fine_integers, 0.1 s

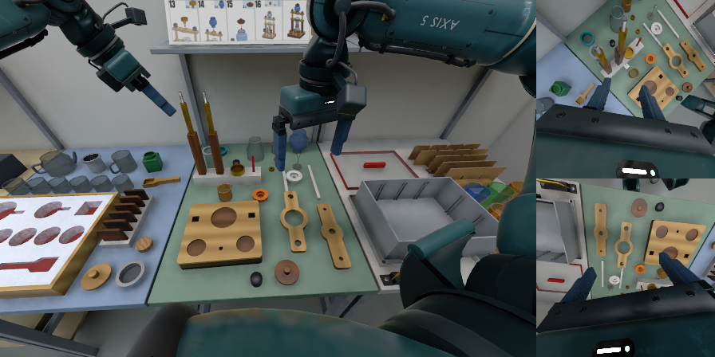R 353 -222 1056, 0 0 -100, 0 100 0, 110. L 608 6 1090, 12 -46 -88, -97 -26 1, 50. Base. Head -23 42. Camera 106 -33 1271, 68 -29 -67, -39 -92 0
35259,-22170,105592,-5,31406,4,11000,60761,626,109038,22109,-16910,5492,5016,0,0,0,-4057,7362

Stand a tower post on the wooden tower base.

35256,-22190,105557,-4,31407,10,11000,62858,-303,109509,23253,-15060,6415,5016,-6,6,-1,-4057,7362
